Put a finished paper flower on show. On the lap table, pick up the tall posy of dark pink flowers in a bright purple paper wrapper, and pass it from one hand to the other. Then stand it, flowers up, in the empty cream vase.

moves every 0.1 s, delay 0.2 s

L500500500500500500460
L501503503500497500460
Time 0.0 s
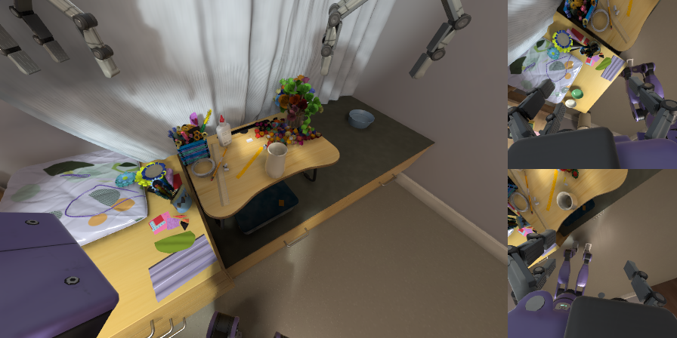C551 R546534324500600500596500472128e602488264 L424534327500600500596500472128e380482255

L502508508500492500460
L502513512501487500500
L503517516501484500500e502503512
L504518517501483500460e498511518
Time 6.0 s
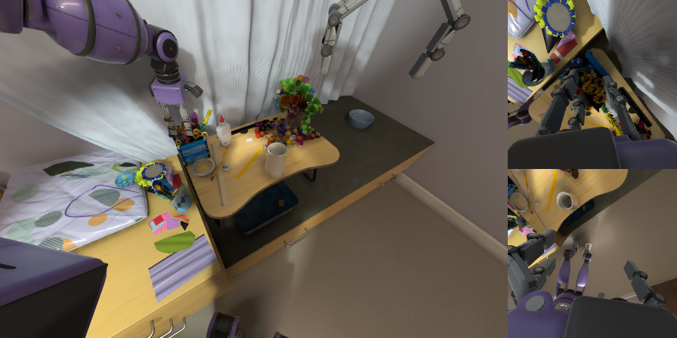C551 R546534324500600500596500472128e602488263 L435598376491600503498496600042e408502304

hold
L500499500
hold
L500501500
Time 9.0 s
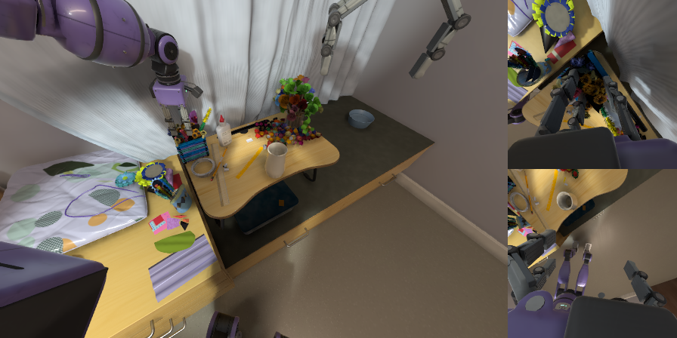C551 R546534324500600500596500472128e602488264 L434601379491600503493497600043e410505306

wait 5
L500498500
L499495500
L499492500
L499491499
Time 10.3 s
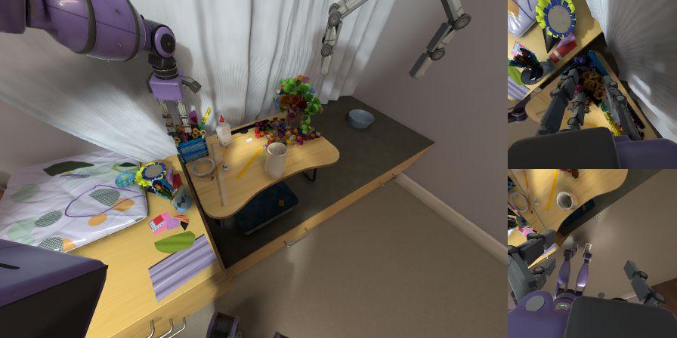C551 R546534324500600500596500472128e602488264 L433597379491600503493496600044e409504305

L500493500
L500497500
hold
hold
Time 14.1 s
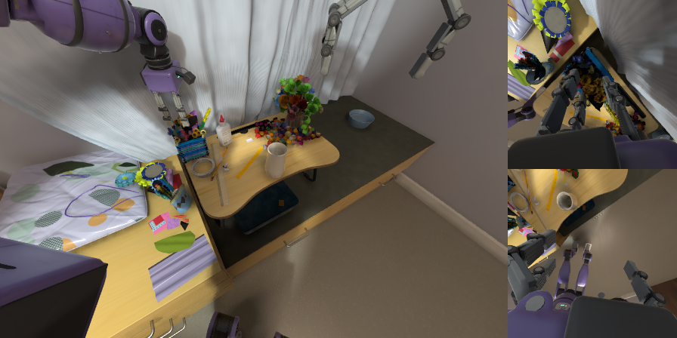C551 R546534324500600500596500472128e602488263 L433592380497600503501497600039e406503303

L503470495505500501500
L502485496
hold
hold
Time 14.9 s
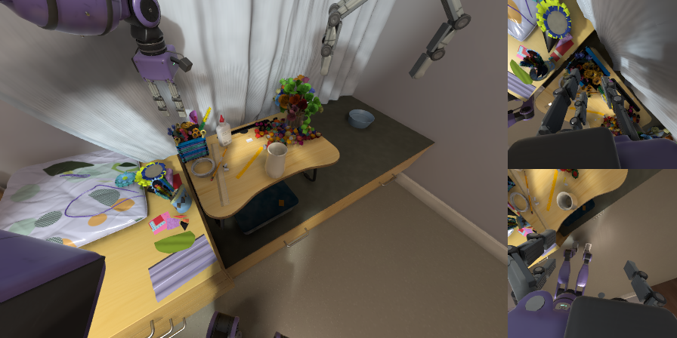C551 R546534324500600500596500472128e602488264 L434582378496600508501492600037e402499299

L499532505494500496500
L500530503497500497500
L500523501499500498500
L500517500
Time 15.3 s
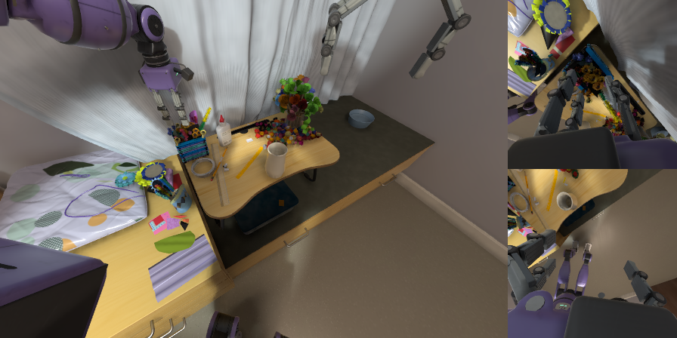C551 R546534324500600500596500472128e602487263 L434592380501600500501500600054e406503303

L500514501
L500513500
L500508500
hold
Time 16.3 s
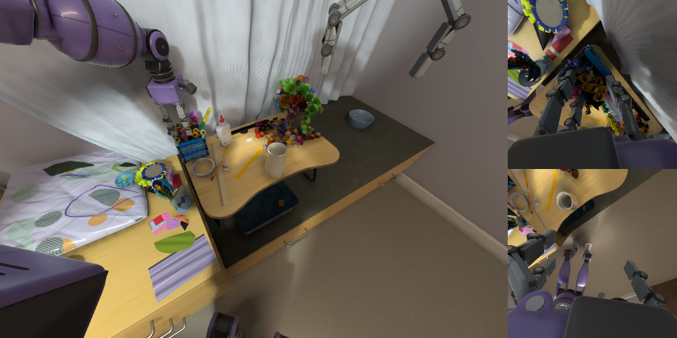C551 R546534324500600500596500472128e602488264 L434601380502600500501500600054e408507306

hold
hold
hold
L500500500500500500505
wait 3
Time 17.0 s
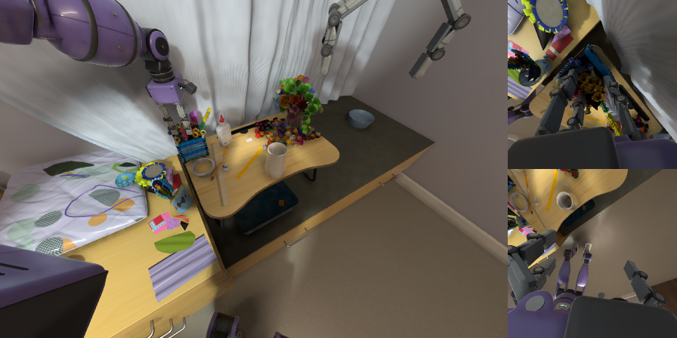C551 R546534324500600500596500472128e602488264 L434601380502600500500500600045e408507306

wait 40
L500495500
L500488500
L500482501
L500480500
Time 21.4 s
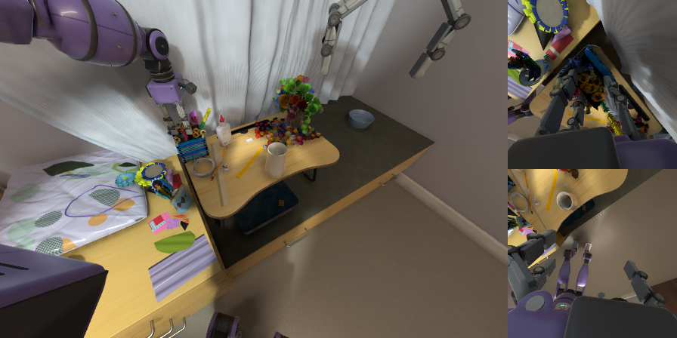C551 R546534324500600500596500472128e602488264 L434600380502600500501500600044e408507306

L500487500
L500496500
hold
hold
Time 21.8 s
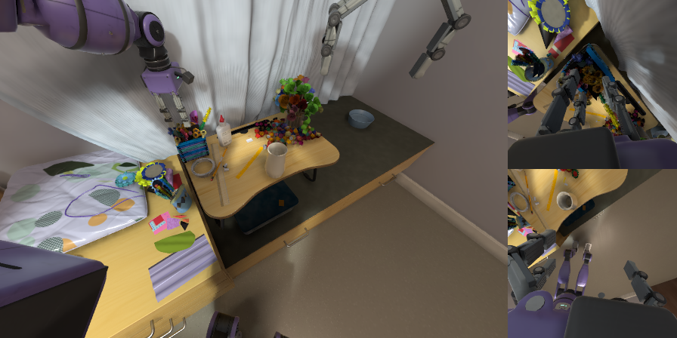C551 R546534324500600500596500472128e602488264 L434593380502600500501500600040e407504304

L500499500501502501514
L500499501502504503500
L499499501503505504500
L500500501502505504500
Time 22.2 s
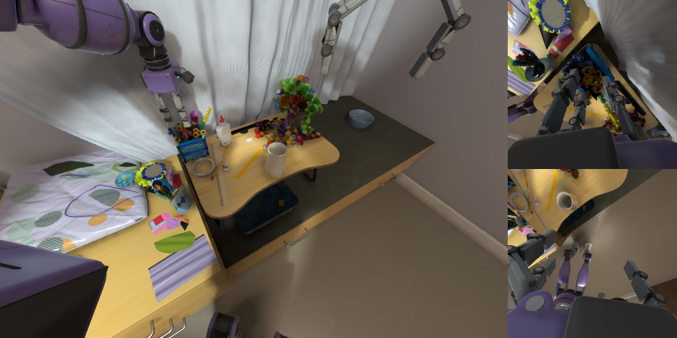C551 R546534324500600500596500472128e602488264 L434593380502600501502499600040e407504304

L499505501
L500511500500501501500
L499513500
L500512500
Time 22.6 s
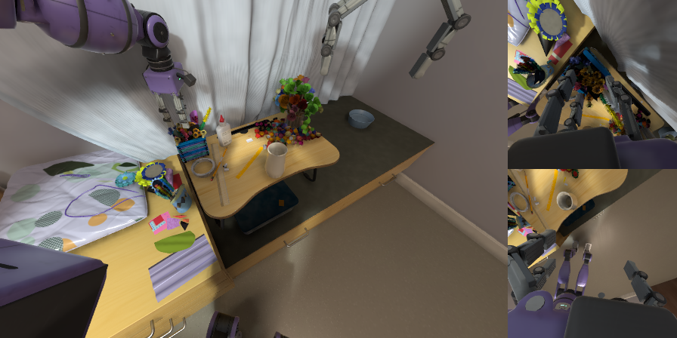C551 R546534324500600500596500472128e602488264 L434594381497600504508497600054e407503304

L500511500
L501510500
L500506500
L500502500
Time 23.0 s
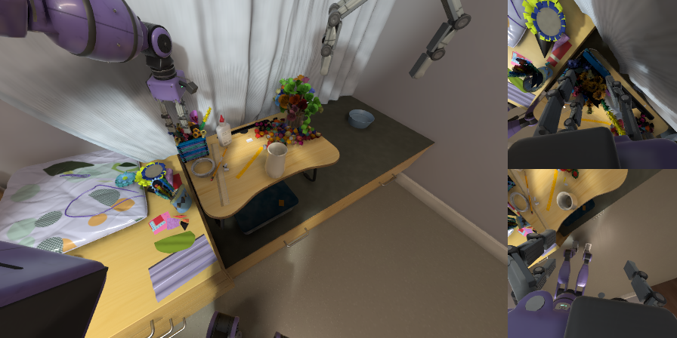C551 R546534324500600500596500472128e602488264 L433599380497600503508497600054e408505305

hold
hold
L500500500500500500486
hold
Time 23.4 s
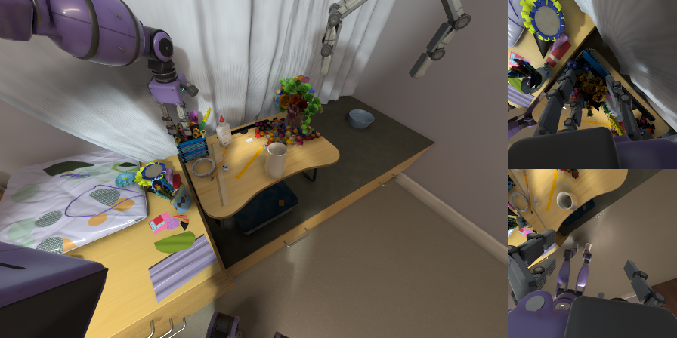C551 R546534324500600500596500472128e602488264 L434601380497600503508497600054e409506306

hold
hold
hold
hold
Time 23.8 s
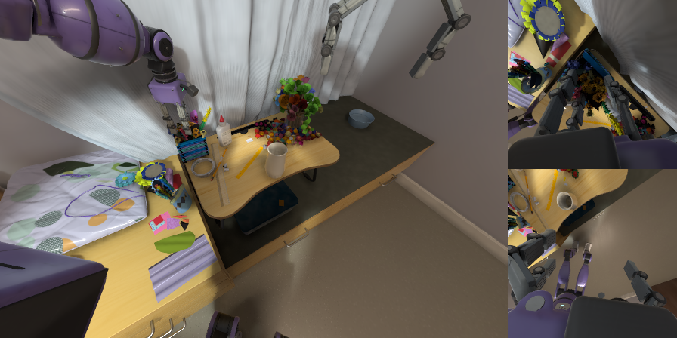C551 R546534324500600500596500472128e602488264 L434601380497600503508497600044e409506306

hold
hold
L500496500
L500491500
L500487500
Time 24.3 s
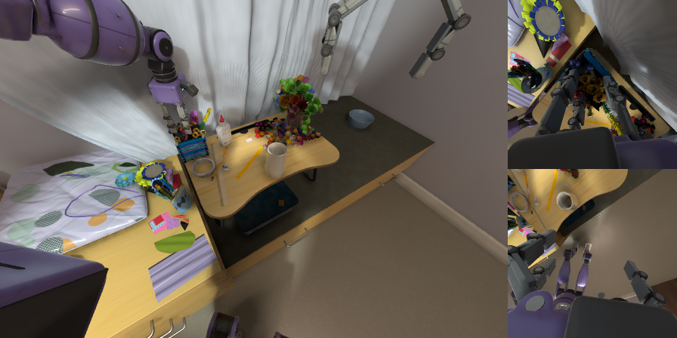C551 R546534324500600500596500472128e602488264 L434601380497600503508497600043e409506306

L500487500
L500492500
hold
hold
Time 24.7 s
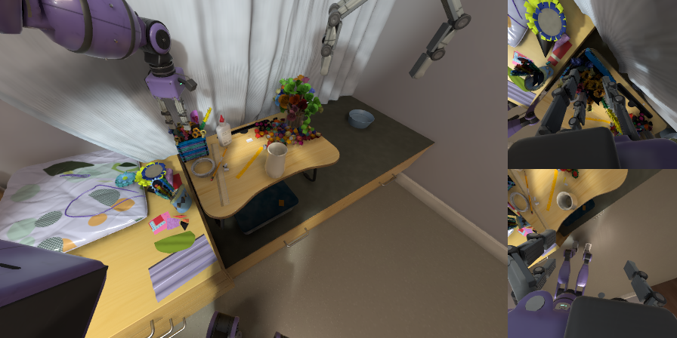C551 R546534324500600500596500472128e602488264 L434596380497600504508497600040e408504305

L500500501500500500514
L501500501501500501500
hold
L500501500
L500505500
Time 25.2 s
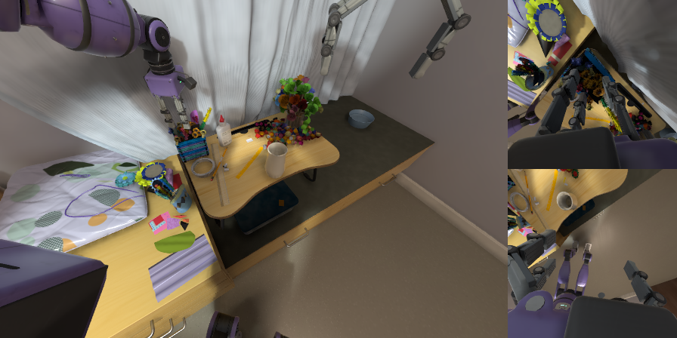C551 R546534324500600500596500472128e602488264 L434595381496600504508496600040e408504304

L500510500
L500511500
L499510500
L499507500
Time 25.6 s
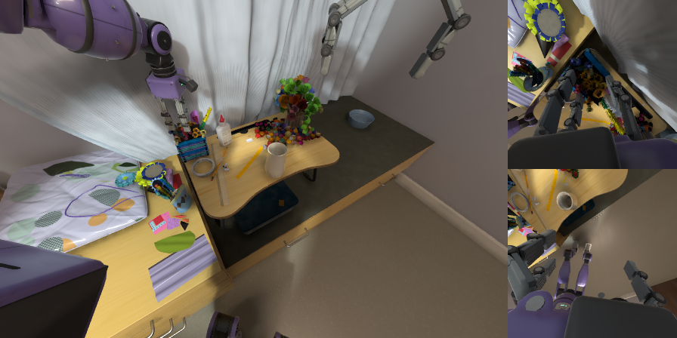C551 R546534324500600500596500472128e602488264 L434597381496600504508496600054e408504305

L499504500
L499501500
hold
hold
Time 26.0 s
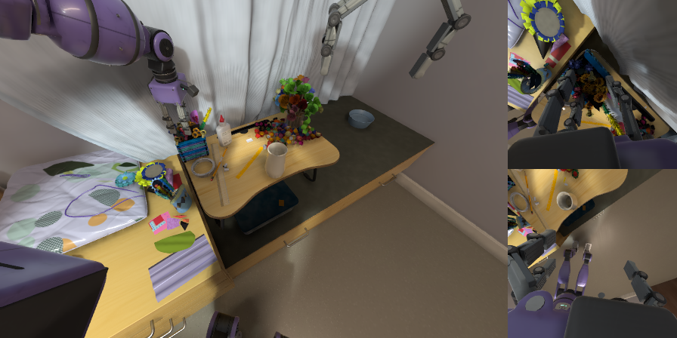C551 R546534324500600500596500472128e602488264 L433601381496600504508496600054e409505306

L500500500500500500484
hold
hold
hold
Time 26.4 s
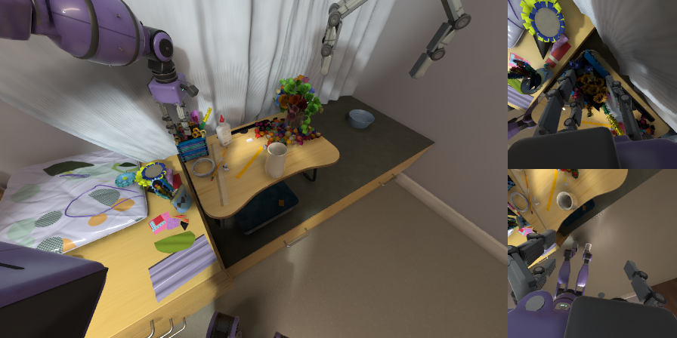C551 R546534324500600500596500472128e602488264 L433601381496600504508496600054e409505306

hold
hold
hold
L500501500500500500496
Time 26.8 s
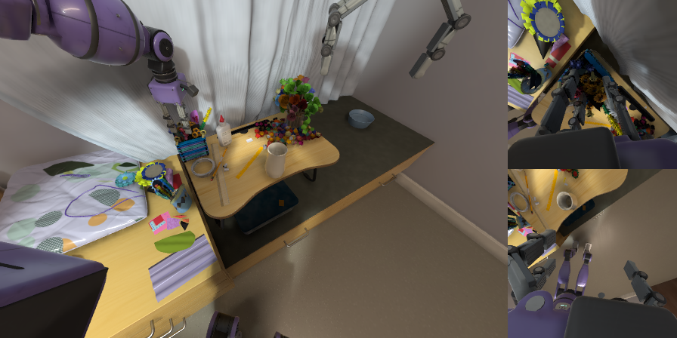C551 R546534324500600500596500472128e602488264 L433600381496600504508496600041e409505306

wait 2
L500494500
L500487500
L500479500
L500478500
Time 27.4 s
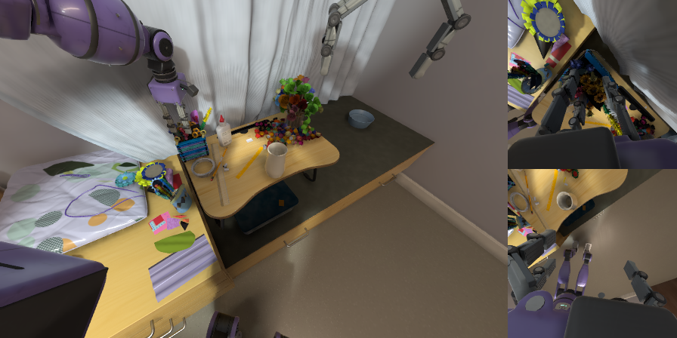C551 R546534324500600500596500472128e602488264 L433600380496600504508496600039e408505305

L500486500
hold
hold
L501501502499500500517
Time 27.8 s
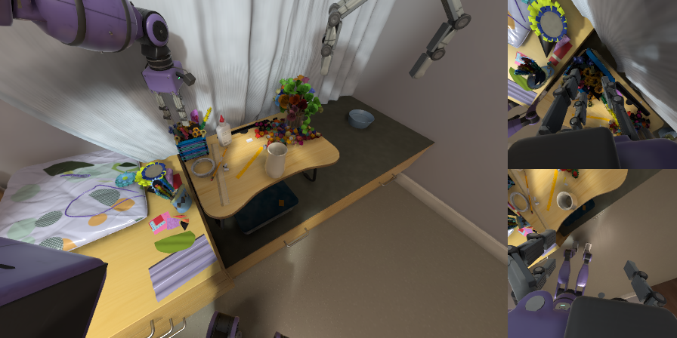C551 R546534324500600500596500472128e602488264 L433592381496600504508496600037e407502304

L502502504
L502507503499500500500
L500512501
L499514500
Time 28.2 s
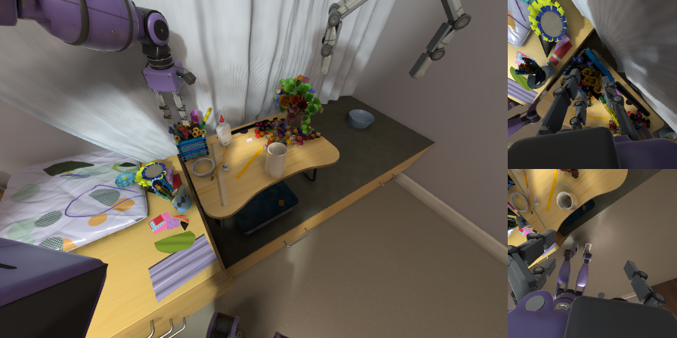C551 R546534324500600500596500472128e602488264 L434592381496600503508497600037e409503305

L499514500
L500513500
L501512500
L500509500
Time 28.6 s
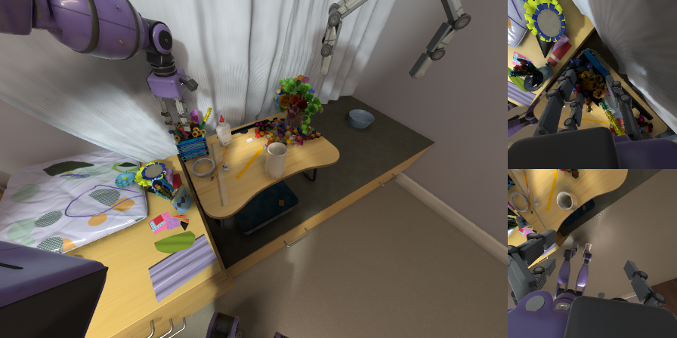C551 R546534324500600500596500472128e602488264 L434598382496600503508498600054e410505306

L499504500
L498501500
L499500500
hold
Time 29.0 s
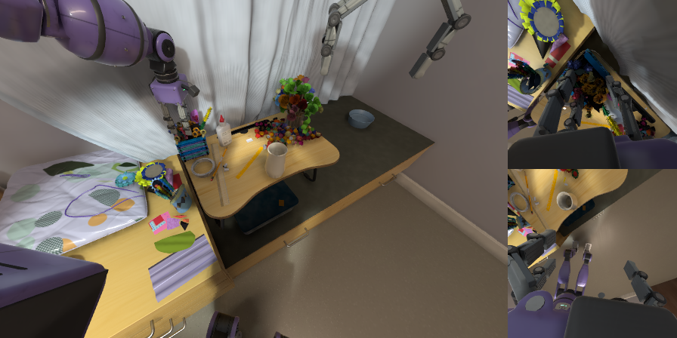C551 R546534324500600500596500472128e602488264 L433602382496600503508498600054e410506307

hold
L500500500500500500484
hold
hold
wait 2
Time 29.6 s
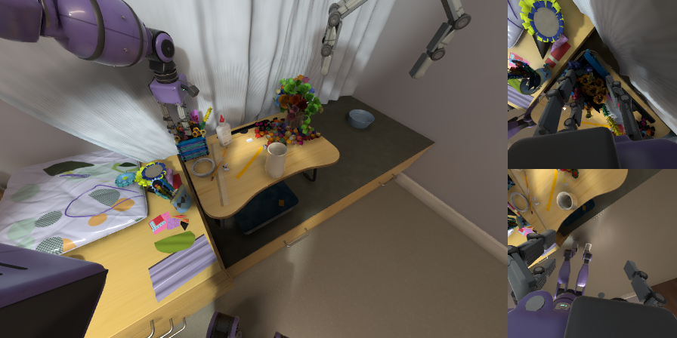C551 R546534324500600500596500472128e602488264 L433602382496600503508497600053e410506307

hold
hold
L500500500500500500494
hold
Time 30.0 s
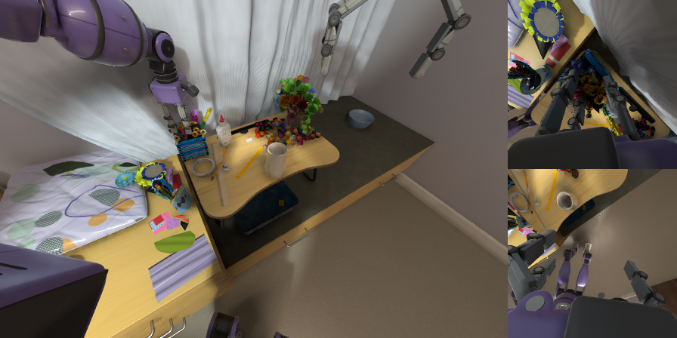C551 R546534324500600500596500472128e602488264 L433602382496600503508498600043e410506307

hold
hold
L500494501
L500487501
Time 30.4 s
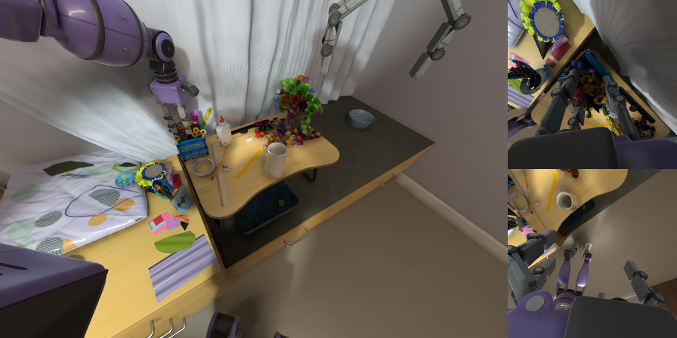C551 R546534324500600500596500472128e602488264 L433602382496600503508498600043e410506307

L500480500
L500477499
L500485499
hold
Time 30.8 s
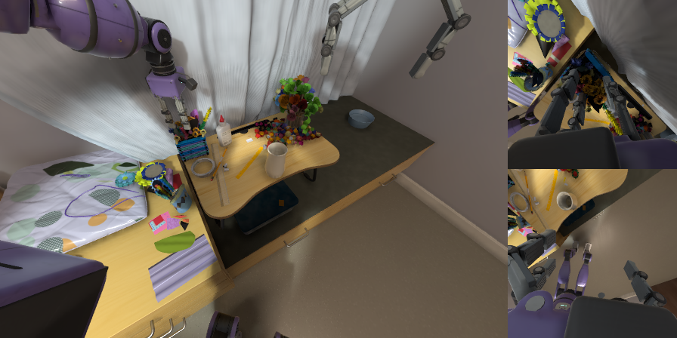C551 R546534324500600500596500472128e602488264 L433595382496600503508497600043e409505306

hold
L500500501
hold
L500496500
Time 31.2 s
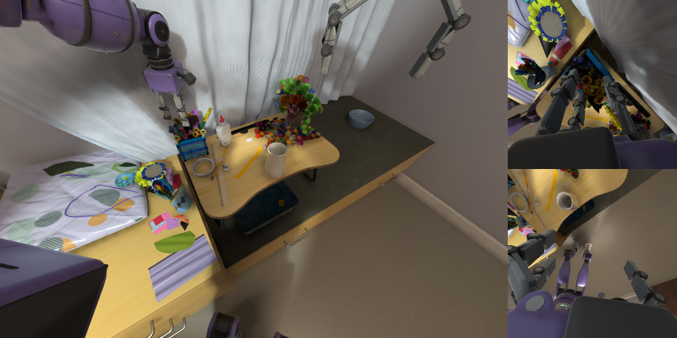C551 R546534324500600500596500472128e602488263 L433593382496600503508498600043e409503305

L500489500
L501480499502500500500
L501471496504500501500
L502462491507500502500
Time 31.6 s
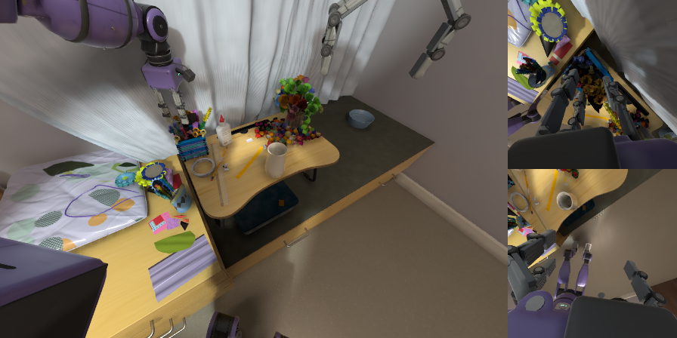C551 R546534324500600500596500472128e602488263 L433589382496600503508497600043e409502304

L503455487510500502500
L506455482511500502500
L509459475508501502500
L515471468
